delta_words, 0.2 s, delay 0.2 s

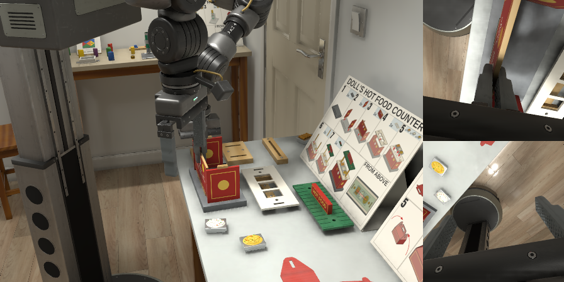R -60 362 733, 0 100 0, -38 0 -93, 110. L -54 581 1150, 0 100 0, 98 0 21, 5. Base. Camera 691, -2 42 91, 100 4 0

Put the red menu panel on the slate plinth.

R right 0 L down 7 close 5 B500500500
